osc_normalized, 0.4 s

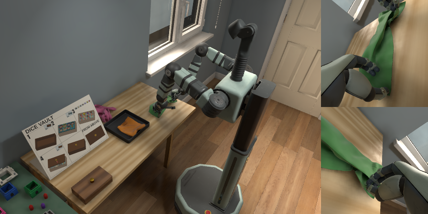R 482 -120 34, 5 0 -100, 94 -35 4, 0, tips 13 37 102, 19 45 104, 5 43 103, -8 36 47. L 497 71 13, 3 -2 -100, -80 60 -4, 37, tips 13 -15 104, 20 -64 105, 5 -64 105, -8 -34 56. Base. Camera -263 1276 1194, 41 -67 -62, -82 -57 8

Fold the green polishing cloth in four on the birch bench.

[0.000, 0.000, 0.000, 0.000, 0.000, 0.000, 1.00, 0.000, 0.000, 0.000, 0.000, 0.000, 0.000, 0.000, 0.000, 0.000, 0.000, 0.000, 0.000, 0.008, -0.007, 0.002, 0.004, 0.004, 0.000, 0.44, -0.001, -0.045, -0.002, 0.000, 0.049, 0.000, 0.000, 0.049, -0.001, 0.000, 0.000, 0.000, 0.000, 0.000, 0.000]
